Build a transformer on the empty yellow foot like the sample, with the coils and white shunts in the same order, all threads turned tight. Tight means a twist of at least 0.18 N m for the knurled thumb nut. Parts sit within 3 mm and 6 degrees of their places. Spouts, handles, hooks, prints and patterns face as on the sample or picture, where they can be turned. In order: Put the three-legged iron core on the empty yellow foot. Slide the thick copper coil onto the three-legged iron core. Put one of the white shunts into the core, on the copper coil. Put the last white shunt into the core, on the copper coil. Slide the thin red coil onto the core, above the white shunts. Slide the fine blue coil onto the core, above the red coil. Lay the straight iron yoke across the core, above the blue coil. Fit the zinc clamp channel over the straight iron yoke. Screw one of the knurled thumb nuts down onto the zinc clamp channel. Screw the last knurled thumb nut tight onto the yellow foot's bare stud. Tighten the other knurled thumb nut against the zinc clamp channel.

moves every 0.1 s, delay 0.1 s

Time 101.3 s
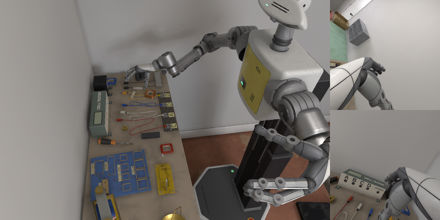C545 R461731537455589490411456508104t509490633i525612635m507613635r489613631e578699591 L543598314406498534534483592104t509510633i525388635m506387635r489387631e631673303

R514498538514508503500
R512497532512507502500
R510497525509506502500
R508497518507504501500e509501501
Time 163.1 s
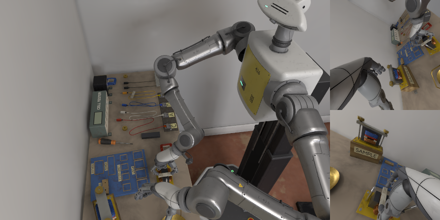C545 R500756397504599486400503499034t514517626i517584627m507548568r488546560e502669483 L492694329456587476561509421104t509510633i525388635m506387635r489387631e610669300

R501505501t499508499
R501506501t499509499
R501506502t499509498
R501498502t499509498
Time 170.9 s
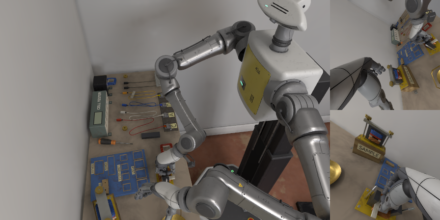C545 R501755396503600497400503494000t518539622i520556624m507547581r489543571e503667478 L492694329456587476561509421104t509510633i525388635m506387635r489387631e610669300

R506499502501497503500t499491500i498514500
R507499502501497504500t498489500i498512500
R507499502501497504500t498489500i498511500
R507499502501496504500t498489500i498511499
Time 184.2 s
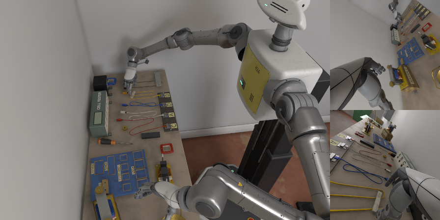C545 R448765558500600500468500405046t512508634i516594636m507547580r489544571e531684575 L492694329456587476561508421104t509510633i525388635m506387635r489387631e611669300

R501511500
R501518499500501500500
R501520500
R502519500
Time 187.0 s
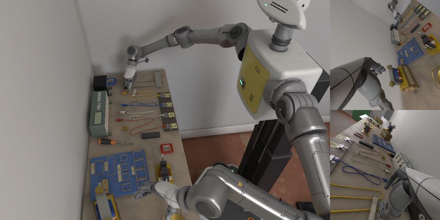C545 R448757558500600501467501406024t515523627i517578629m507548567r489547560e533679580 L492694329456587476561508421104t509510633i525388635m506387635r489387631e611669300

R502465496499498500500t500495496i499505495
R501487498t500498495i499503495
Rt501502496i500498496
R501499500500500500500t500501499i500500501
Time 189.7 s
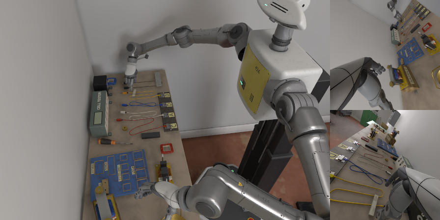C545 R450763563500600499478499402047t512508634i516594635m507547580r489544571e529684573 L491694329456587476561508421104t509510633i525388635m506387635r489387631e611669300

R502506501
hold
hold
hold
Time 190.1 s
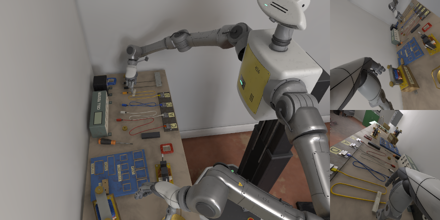C545 R450766564500600500479500402047t512508634i516594635m507547580r489544571e528685572 L492694329456586476561508421104t509510633i525388635m506387635r489387631e611669300

R501504500
R502511500
R502518499
R503522499500500500500
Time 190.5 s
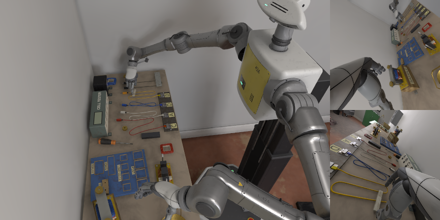C545 R450770564500600500479500402047t512508634i516594635m507547580r489544571e526688568 L492694329456587476561508421104t509510633i525388635m506387635r489387631e611669300

R504522498500500499500e486518466
R502514499500500500500e488515469
Re493509480
R501502500t501503497i500496497
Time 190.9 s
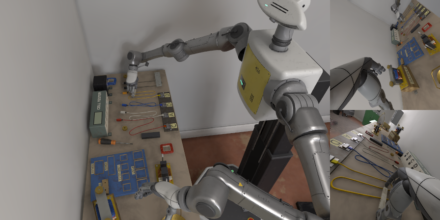C545 R450776563500600500479500402047t512507634i517594635m507547580r489544571e522694557 L492694329456586476561509421104t509510633i525388635m506387635r489387631e611669300

Rt501505495i499495495
Ri500495495
R503500500500500500500t501505495i500496495
Rt501505496i500499500
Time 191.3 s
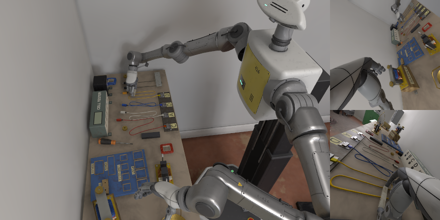C545 R449777564500600500479500402040t513512628i516589629m507547580r489544571e522695556 L491694329456587476561508421104t509510633i525388635m506387635r489387631e611669300

Rt500504501i500496501m500500499r500500499
Rt500506502i501491501m500500496r500500497
Rt500508501i502487499
Rt500510500i501490499m500500497r500500497
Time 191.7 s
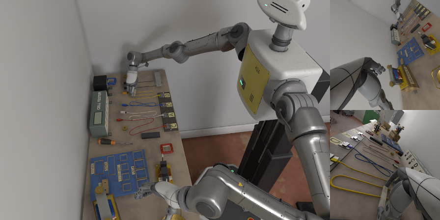C545 R450777564500600500479500402039t513513629i517588630m507548577r489544569e522695556 L492694329456587476561508421104t509510633i525388635m506387635r489387631e611669300

Rt501511498i501490498m500500497r500500497
Rt500510498m500500497r500500497
Rt500510498m500500497r500500497
Rt500510498m500500497r500501497
Rt500510499m500500497r500501497
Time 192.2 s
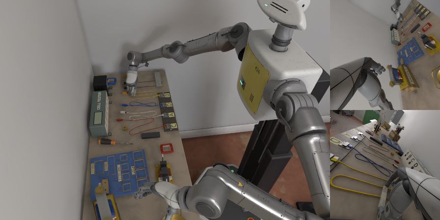C545 R450777564500600500479500402038t513513629i517588630m507548573r489544565e522695556 L491694329456587476561508421104t509510633i525388635m506387635r489387631e611669300

Rt500510499m500500497r500501497
Rt500510499m500500497e501496506
R503498498t500510499m500501497r500501498e501496507
R503497499t500510499e500498502
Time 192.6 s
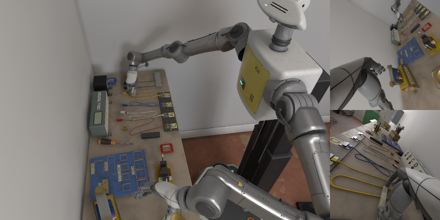C545 R450777564500600500479500402038t513513629i517588630m507548569r489545561e522693558 L492694329456587476561509421104t509510633i525388635m506387635r489387631e611669300

Rt500511499r500501499e499500498
R502498499
R502498499
R503494499
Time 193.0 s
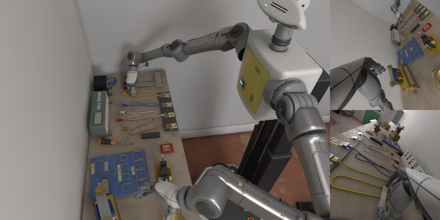C545 R450777564500600500479500402039t513513629i517588630m507549568r489546560e522694557 L492694329456587476561508421104t509510633i525388635m506387635r489387631e611669300

R503489499
R503481500
R503473500
R502460500
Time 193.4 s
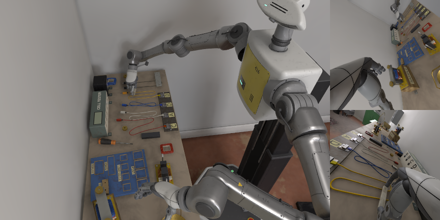C545 R450772563500600500479500402039t513513629i517588630m507549568r489546560e526685570 L492694329456587476561508421104t509510633i525388635m506387635r489387631e611669300

R502449499
R502444496500499500500
R504446492499497500500
R508454478499493500500
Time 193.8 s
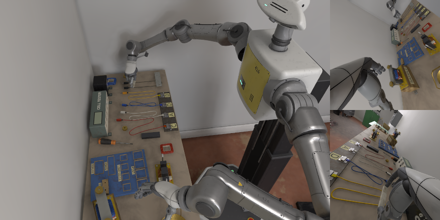C545 R450751562500600501480501402039t513513629i517588630m507549568r489546560e531668582 L492694329456587476561508421104t509510633i525388635m506387635r489387631e611669300

R513466464499488500500
R516479453499484500500
R518489449499482499500
R518493447500482499500
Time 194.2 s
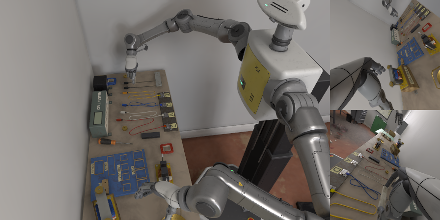C545 R455739547499600500499500400039t513513629i517588630m507549568r489546560e531661584 L492694329456587476561508421104t509510633i525388635m506387635r489387631e610669300

R518494447500482499500
R518494447499482499500
R518494447499482499500
R518494447499482500500
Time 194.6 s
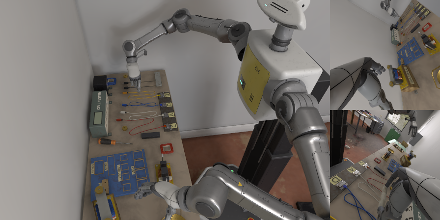C545 R462737525500600501524501403039t513513629i517588630m507549568r489546560e525660580 L491694329456587476561508421104t509510633i525388635m506387635r489387631e611669300

R518494447499482500500
R519495447500482500500
R519496448500482499500
R518497448499483499500
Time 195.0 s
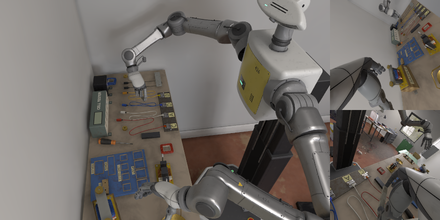C545 R470735502499600501549501413039t513513629i517588630m507549568r489546560e517661570 L492694329456587476561508421104t509510633i525388635m506387635r489387631e611669300

R518498448499483500500
R518499448500482500500e476503462
R518499448500482500500
R518500448499482500500
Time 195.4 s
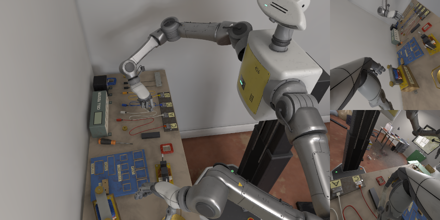C545 R477735480500600501570500428039t513513629i517588630m507549568r489546560e508662555 L492694329456587476561508421104t509510633i525388635m506387635r489387631e611669300

R518502448499482500500
R518503449500483500500
R518503448500483500500
R519504449500482500500
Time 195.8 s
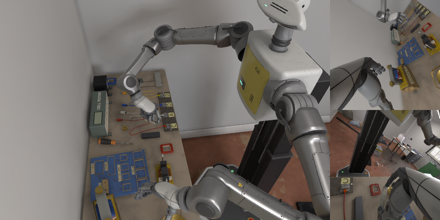C545 R484736458500600500586500449039t513513629i517588630m507549568r489546560e500665535 L492694329456587476561508421104t509510633i525388635m506387635r489387631e611669300

R518504449499482500500
R518504449499483500500
R519504449500483500500
R519504450500482501500
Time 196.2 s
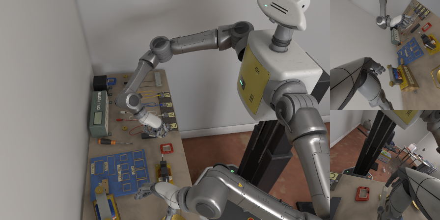C545 R491739435501600500596499473039t513513629i517588630m507549568r489546560e497668510 L492694329456587476561508421104t509510633i525388635m506387635r489387631e611669300

R518506450499482501500
R516515455499485501500
R514525463500488501500e518512443
R509529479500492501500e517513460
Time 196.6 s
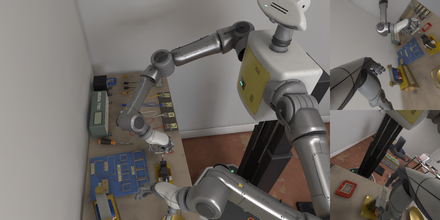C545 R498744415501600500600499496039t513513629i517588630m507549568r489546560e502672484 L492694328456587476561509421104t509510633i525388635m506387635r489387631e611669300

R504526493e512514478
R501518502e507511491
R500509503
R500502502
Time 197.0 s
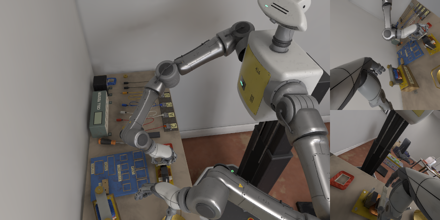C545 R499754411500600501600500501039t513513629i517588630m507549568r489546560e505676479 L491694329456587476561509421104t509510633i525388635m506387635r489387631e610669300

R501501501
hold
R502500502
R501500502
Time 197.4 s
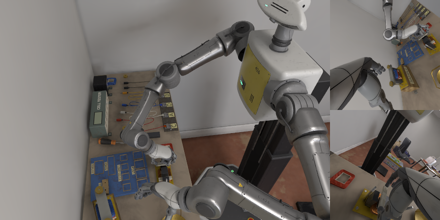C545 R499755411500600500600500501039t513513629i517588630m507549568r489546560e506676479 L492694329456587476561509421104t509510633i525388635m506387635r489387631e611669300

hold
hold
hold
hold
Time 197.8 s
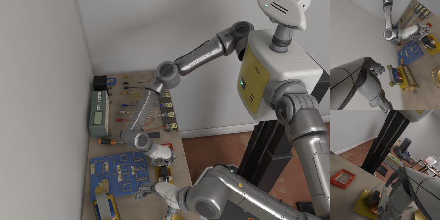C545 R499755411500600500600500501039t513513629i517588630m507549568r489546560e506676479 L492694329456587476561509421104t509510633i525388635m506387635r489387631e611669300

hold
hold
R501499503
R501499504
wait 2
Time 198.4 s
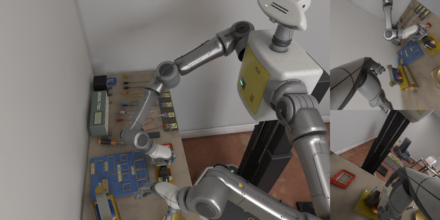C545 R499755412500600500600500501039t513513629i517588630m507549568r489546560e505676480 L492694329456587476561509421104t509510633i525388635m506387635r489387631e611669300

hold
R501499501498500500500
R499500502495499500500
R499500503493499500500
R500500503495500500500
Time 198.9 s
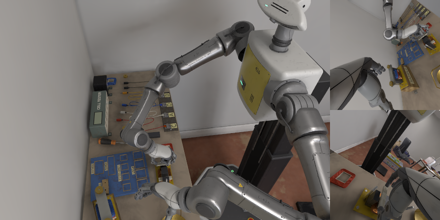C545 R498755411500600496600500502039t513513629i517588630m507549568r489546560e505677482 L492694329456587476561509421104t509510633i525388635m506387635r489387631e611669300

R501500503
R501500501
R501500501
R501500501
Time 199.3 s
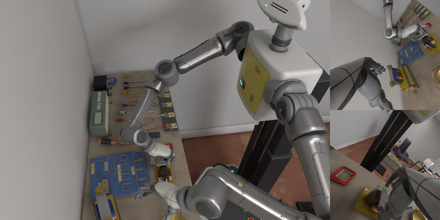C545 R498756412500600493600500502039t513513629i517588630m507549568r489546560e505677483 L492694329456587476561509421104t509510633i525388635m506387635r489387631e611669300

R501501501
R501503501
R502504502
R502504502
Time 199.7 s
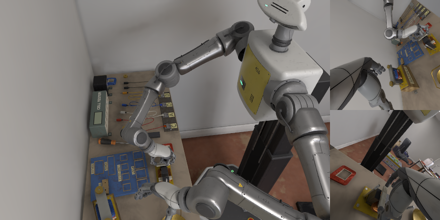C545 R498757412500600493600500502039t513513629i517588630m507549568r489546560e505678483 L492694329456587476561509421104t509510633i525388635m506387635r489387631e611669300

R501505502
R501499501
R501497502
hold
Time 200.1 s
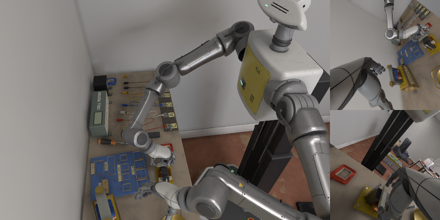C545 R498757411500600493600500502039t513513629i517588630m507549568r489546560e505678483 L492694329456587476561509421104t509510633i525388635m506387635r489387631e610669300

hold
hold
hold
hold
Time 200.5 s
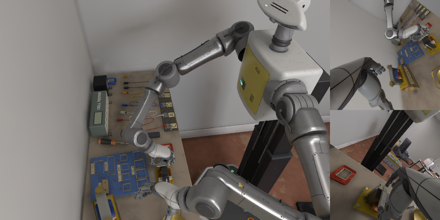C545 R498758412500600493600500502039t513513629i517588630m507549568r489546560e505678483 L492694329456587476561509421104t509510633i525388635m506387635r489387631e611669300

R501496501
R501493501
R501493502
R502495502
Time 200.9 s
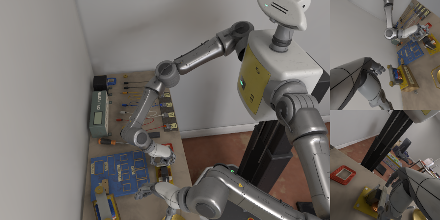C545 R498756412500600493600500502038t513513629i517588630m507549568r489546560e505677483 L492694329456587476561509421104t509510633i525388635m506387635r489387631e611669300

hold
R501498501
R501498501
hold
hold
